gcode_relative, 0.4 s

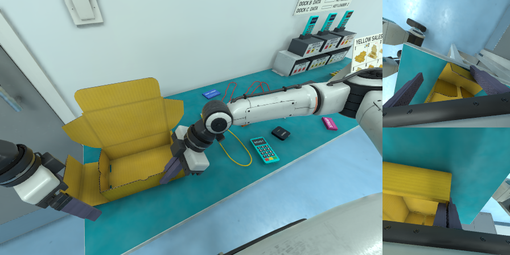R 381 -25 33, 2 57 -82, -100 -1 -3, 3. L 386 196 59, 0 -12 -99, 80 59 -7, 128. Base. Head -20 46. Camera 144 -27 485, 65 -24 -72, -34 -94 0

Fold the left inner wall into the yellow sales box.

T1 G91 G1 X0.0 Y0.0 Z0.0 A0.0 B0.0 C0.0 S0.0
T2 G91 G1 X-0.3 Y-41.3 Z25.9 A13.8 B-0.3 C-0.1 S127.6
